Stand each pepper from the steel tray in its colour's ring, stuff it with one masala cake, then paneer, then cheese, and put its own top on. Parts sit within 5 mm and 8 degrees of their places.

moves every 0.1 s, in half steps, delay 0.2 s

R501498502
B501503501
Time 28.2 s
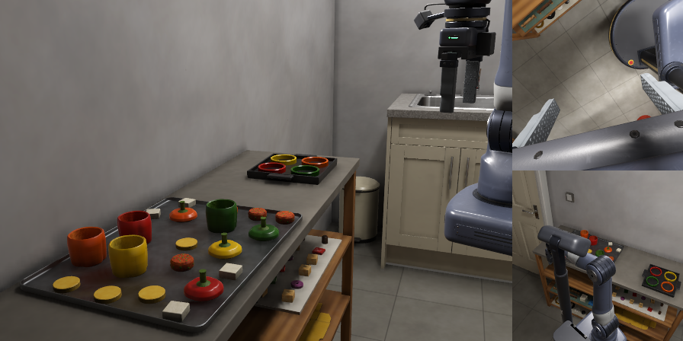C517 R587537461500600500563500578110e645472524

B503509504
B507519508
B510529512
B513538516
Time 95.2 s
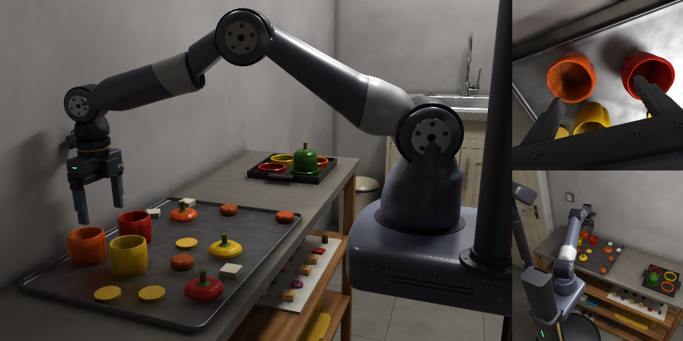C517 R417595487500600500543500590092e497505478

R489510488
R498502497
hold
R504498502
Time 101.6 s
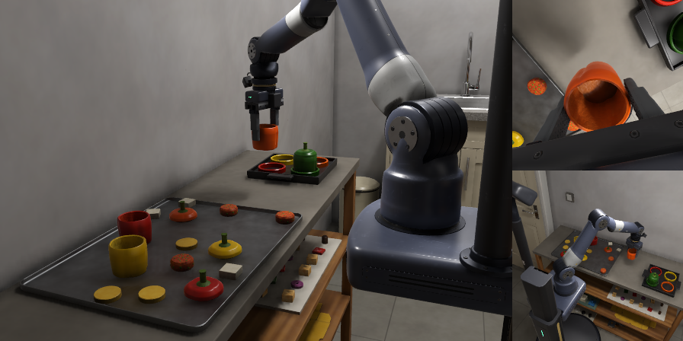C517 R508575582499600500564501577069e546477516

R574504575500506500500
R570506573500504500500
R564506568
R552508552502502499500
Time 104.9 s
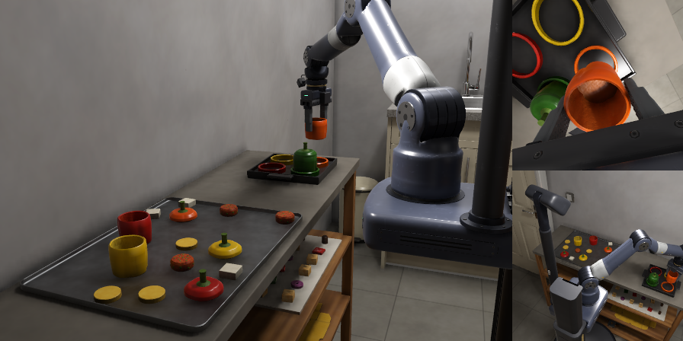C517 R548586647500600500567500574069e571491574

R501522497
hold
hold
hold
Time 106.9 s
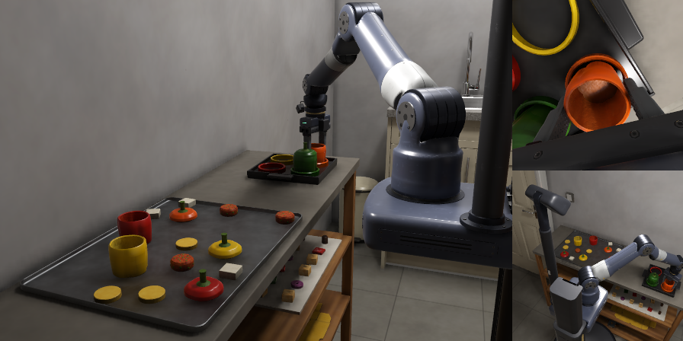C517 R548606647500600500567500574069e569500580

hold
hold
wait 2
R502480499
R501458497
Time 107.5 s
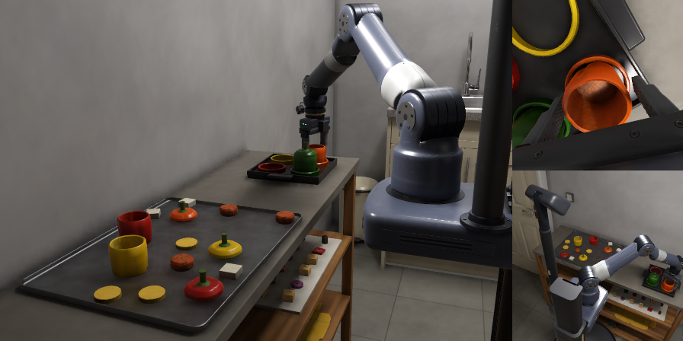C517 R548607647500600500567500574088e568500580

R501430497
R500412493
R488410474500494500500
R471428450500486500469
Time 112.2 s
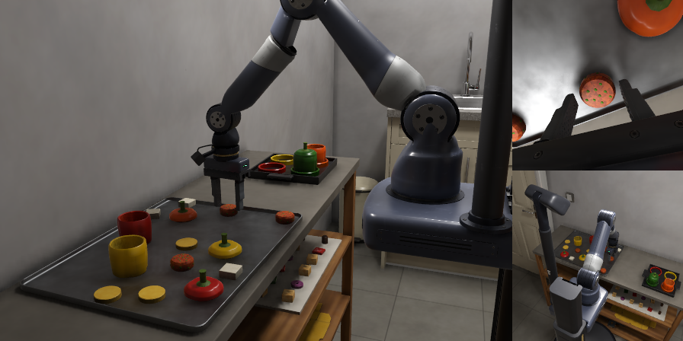C517 R481613544501600500415500552057e529485527

hold
R501500502501500502497
R501500502501500502496
R503498501
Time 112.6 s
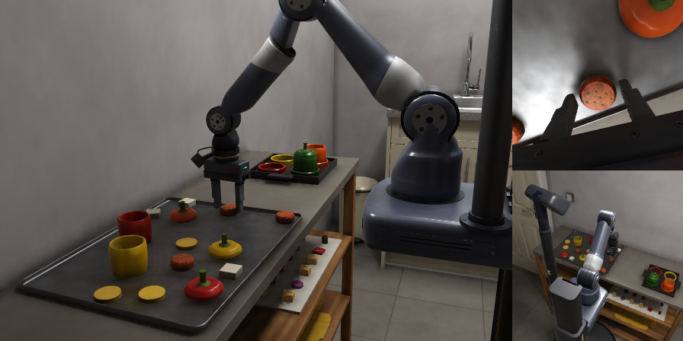C517 R480613544500600500415500552056e528486527

R503498501500500500497
hold
R503498501500500500497
hold
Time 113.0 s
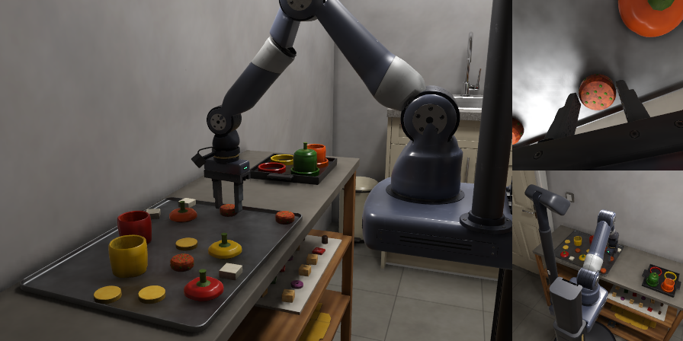C517 R481613544500600500415500552050e528486527

R502498499500500500497
hold
hold
hold
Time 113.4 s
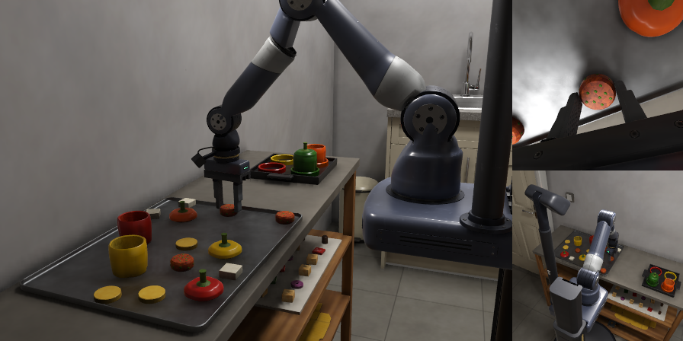C517 R481613544500600500415500552046e528486527

hold
R501480502500500500497
R503460505500500500496
R516440521500504500509
R529430541500510500497
R544434562500516500500
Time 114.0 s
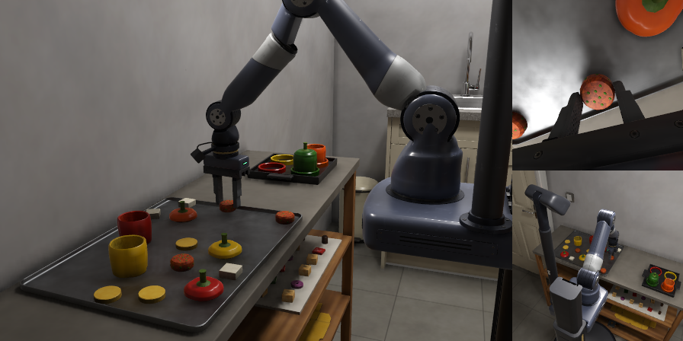C517 R481609545500600501415500552043e531484527

R554444577500520500509
R558456587500524500497
R560462590500526500496
R560466590500528500509
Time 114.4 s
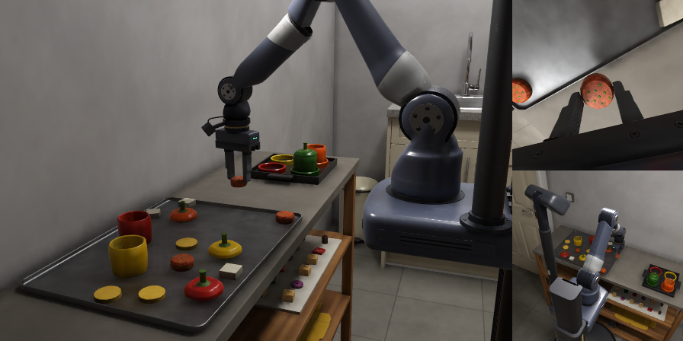C517 R489596557500600500421500561042e542476530

R559470588500528500497
R560474590500530500500
R558476591502530499500
R558478591502530499497
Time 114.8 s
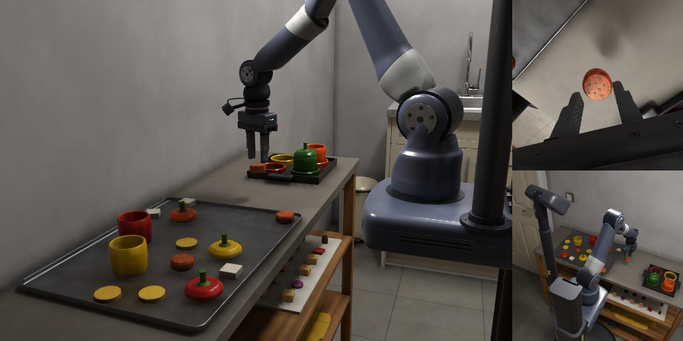C517 R502588577499600500436500576040e552472537

R537488555500518500500
R515498519500506500497
hold
R501498497502500499497
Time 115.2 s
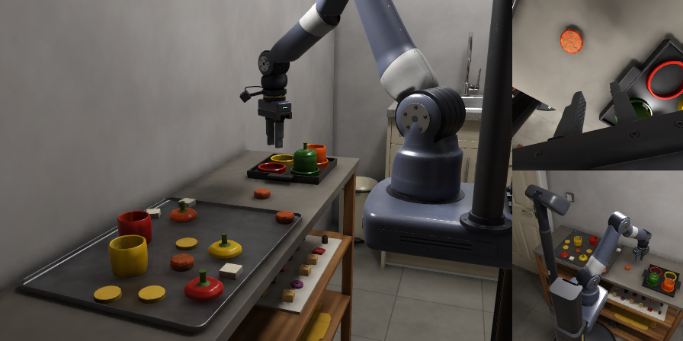C517 R513584594499600500452500588035e558472544

R499498498
R499498498500500500497
hold
R502498499500500500497
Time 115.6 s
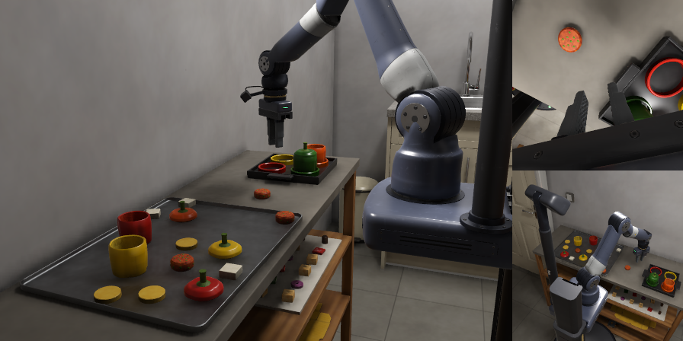C517 R513584594500600500452500588029e558472544

hold
R502500499500500500497
hold
R500500500500500500497
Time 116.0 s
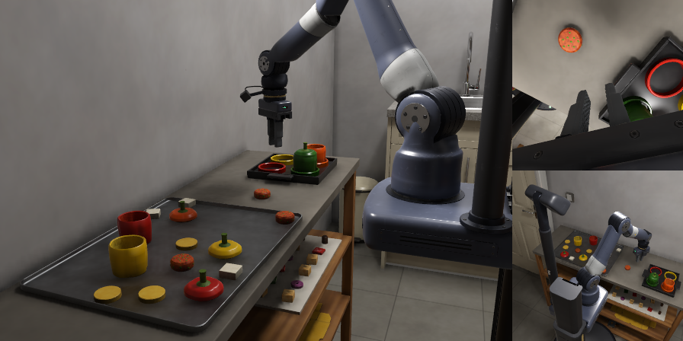C517 R513584594500600500452500588023e558472544

hold
R502498499500500500497
hold
R502498499500500500497
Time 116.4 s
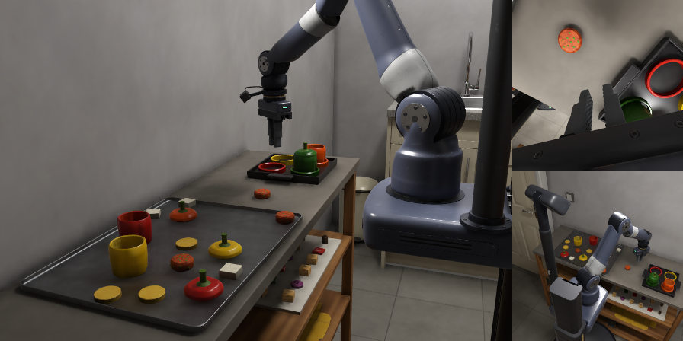C517 R513584594500600500452500588017e557473544

hold
R502500499500500500497
hold
R502500499500502500540
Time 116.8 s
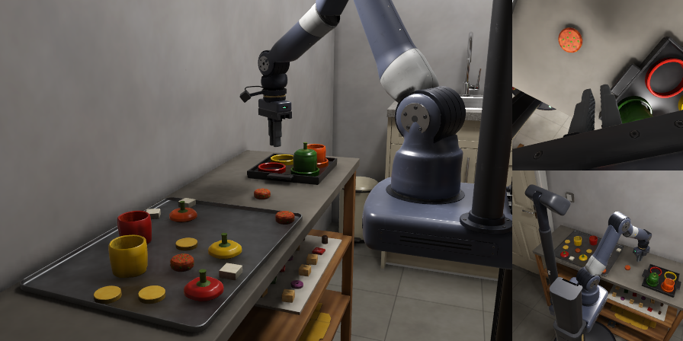C517 R513584594500600500452500588011e557472544

R496508493500510500540
R490520485500518500540
R488526479500526500540
R488528479501532502500
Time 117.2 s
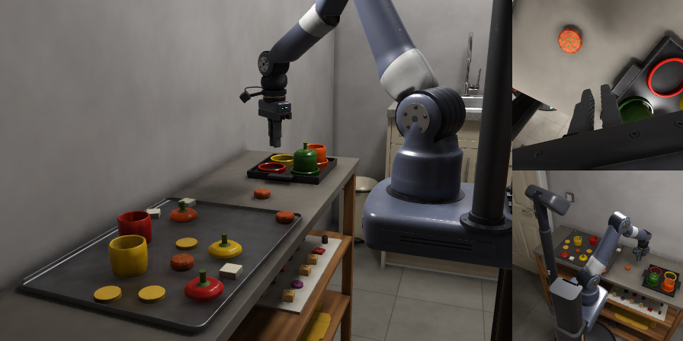C517 R512585593500600500455500589016e557473544

R488528479500534500500
R488528479500534500500
R489526481500534500500
R491524482500534500500
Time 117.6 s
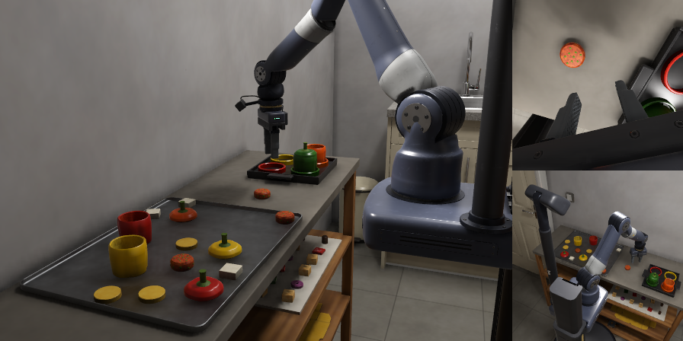C517 R510591589500600500476500597052e553475544

R491526482500534500500
R489524481500534500500
R489526481500534500500
R489528481500534500500
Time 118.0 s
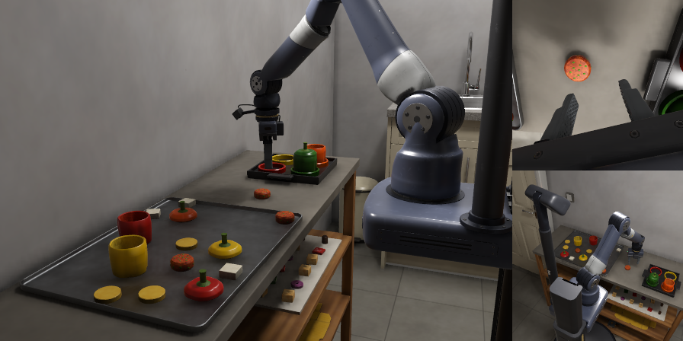C517 R507597585500600500502500600056e550477545

R489530481500534500500
R488532479500532500500
R491534482500522500500
R493530486501512502500
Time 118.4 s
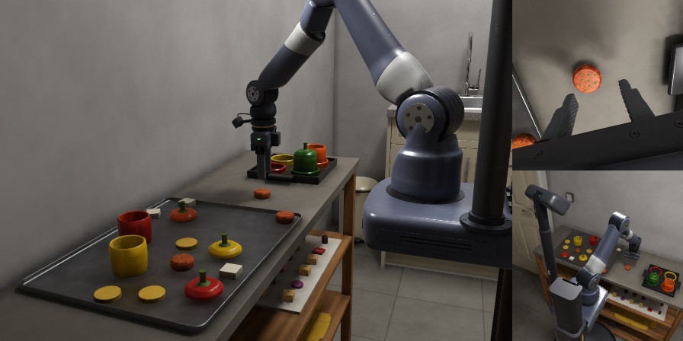C517 R504603581501600500528500596056e546480545

R496520491
hold
hold
hold
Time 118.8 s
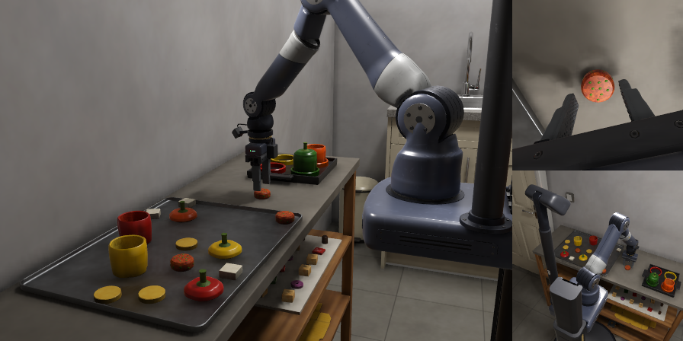C517 R502610577500600500539500592056e542483545

R503508501
R503516501
R503518501
R503516501
hold
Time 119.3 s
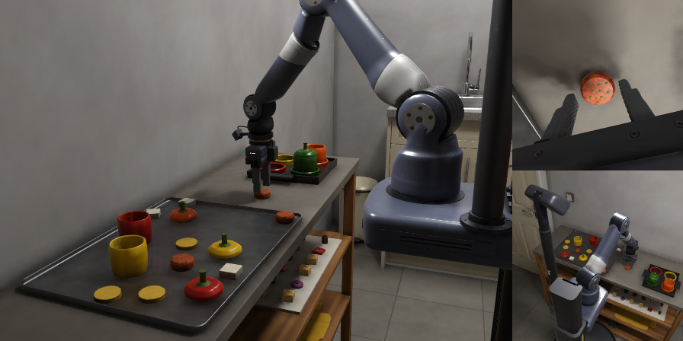C517 R502612578500600500539500592056e541484546

R502502499
hold
R502500499500500500497
R502500499500500500496
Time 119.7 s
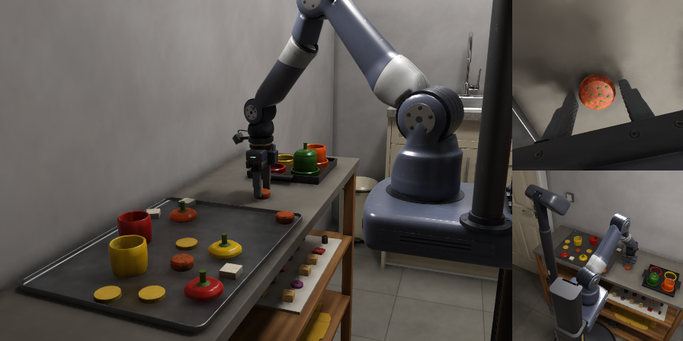C517 R503614578500600500538500592056e540485547

hold
R500498500500500500497
hold
R503498501500500500497
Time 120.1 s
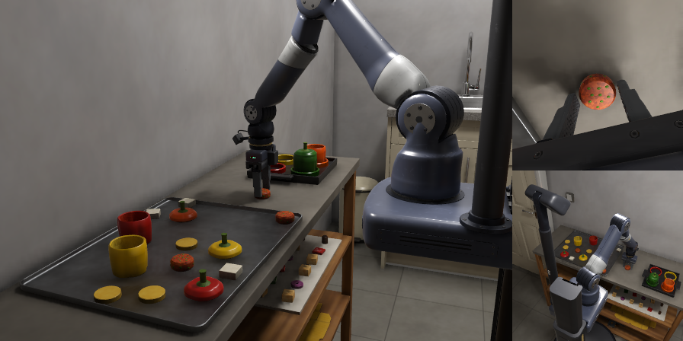C517 R503614578500600500538500592049e540485547

hold
R502498499500500500497
hold
hold
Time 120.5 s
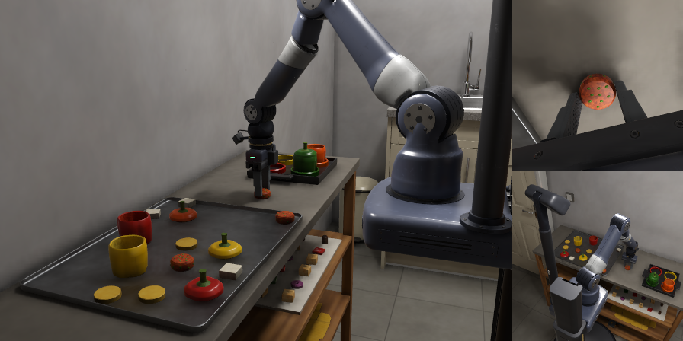C517 R503614578500600500539500592046e540485547

hold
R503500501498500501497
R503500501498500501496
R502500499500500500509
R502500499502500499497
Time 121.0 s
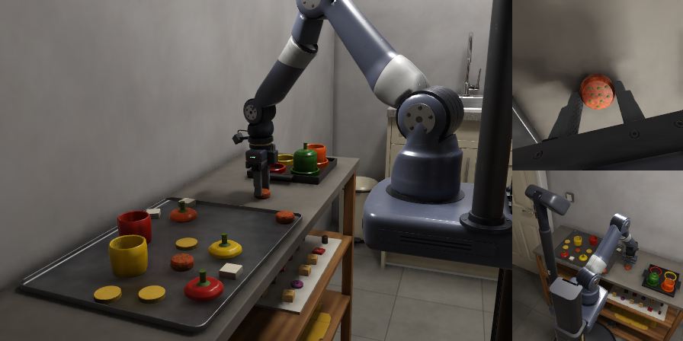C517 R502614578500600500538500592043e540485547

R500500500500500500496
R500500500500500500509
R502500499500500500497
hold
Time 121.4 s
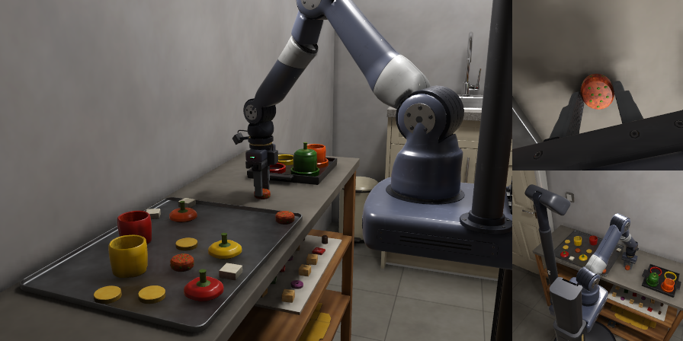C517 R502614578500600500538500592040e540485547

R503498501
R503498501500500500496
R500496500500500500509
R500482500500500500497
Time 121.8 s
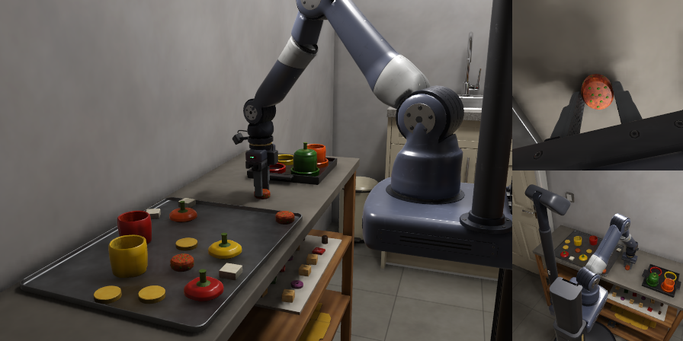C517 R503614578500600500538500592039e540485547

R503462501501500502496
R508438504501500502509
R513420516500500500497
R523418535
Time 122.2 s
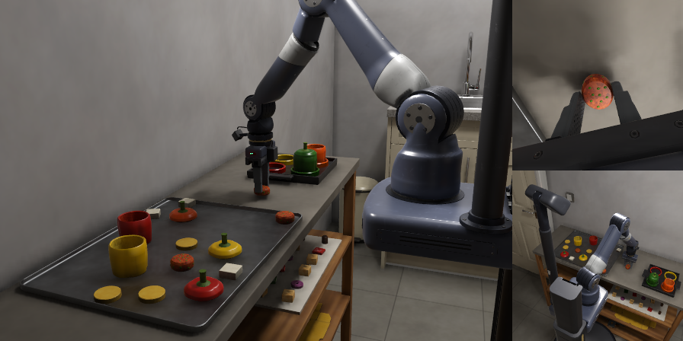C517 R502610578500600500538500592038e542483546

R534424552500500500509
R545436564
R549448573500500500497
R551460577500500500509
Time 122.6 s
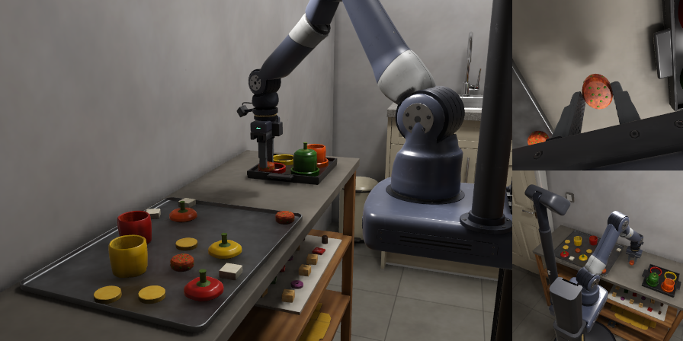C517 R507593585500600500538500592037e552475543

R552466578
R554472582
R554478584
R555484586
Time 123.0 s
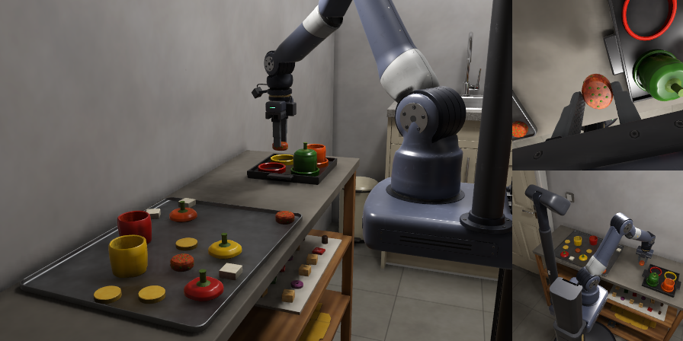C517 R518584601499600500538500592038e560473548

R557490585
R555498583
R555502583
R555510583
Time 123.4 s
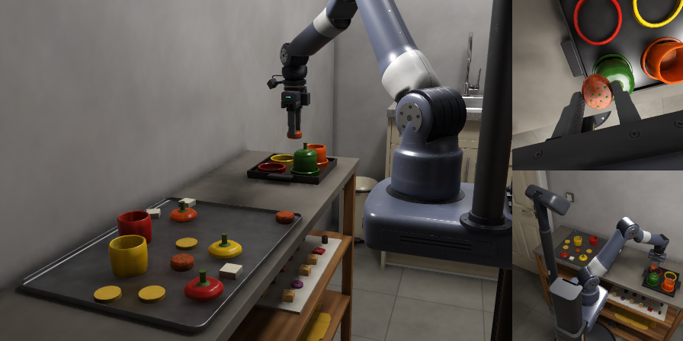C517 R530580620500600500538500592038e565477556

R553518580
R545534571
R540546560
R524546537
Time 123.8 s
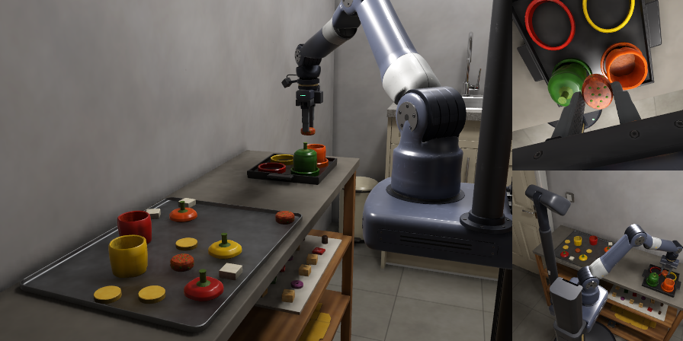C517 R542583638500600500538500592038e569485568

R509536513
R501520502
hold
hold
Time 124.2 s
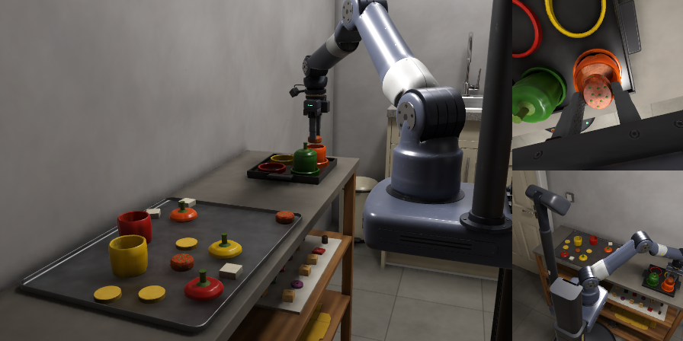C517 R548592647500600500538500592038e570493576

R501498497
hold
hold
R501498497
R499498496
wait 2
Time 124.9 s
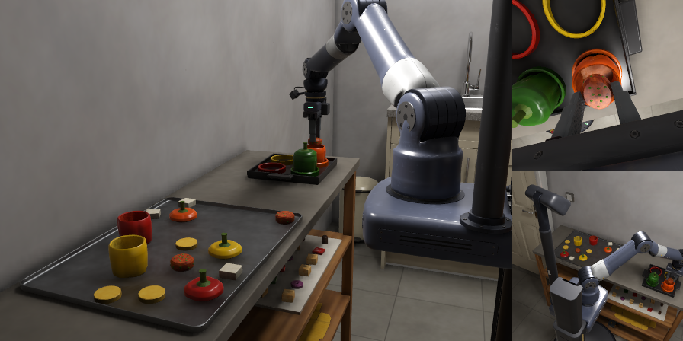C517 R548593647500600500538500592038e570493576

hold
R502508499
R502518499
R502522499
R502518499500500500516
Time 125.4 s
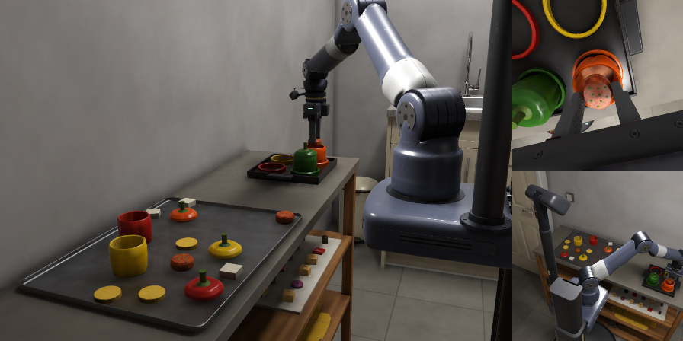C517 R548595647500600500538500592038e570494576

R500510500
hold
hold
hold
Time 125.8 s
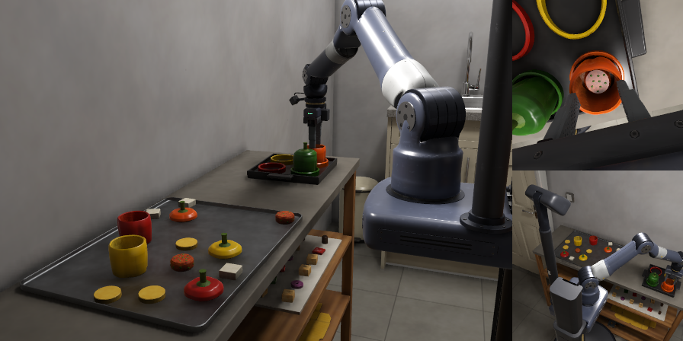C517 R548598647500600500538500592054e569496577

hold
R501478497
R501458494500500500494
R496440479
R488436457
R478450431
